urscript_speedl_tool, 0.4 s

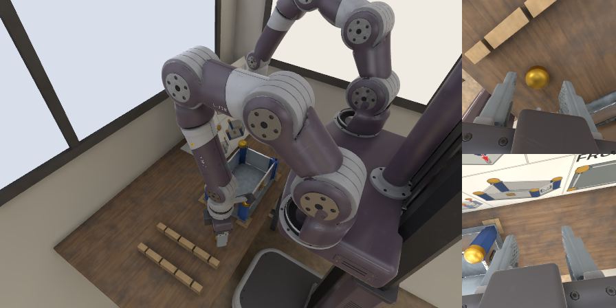R 112 605 851, 0 100 0, 52 0 85, 58. L 1 716 389, 0 100 0, -21 0 98, 58. Base. Camera 756, 3 70 71, 100 -5 0

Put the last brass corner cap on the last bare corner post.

speedl(in_tool([0.000, 0.000, 0.000, 0.00, 0.00, 0.00]), a=5) # right
rq_move(99) # right
speedl(in_tool([-0.003, -0.003, 0.052, 0.00, 0.00, 0.00]), a=5) # left
rq_move(99) # left
set_base([0.000, 0.000, 0.000])
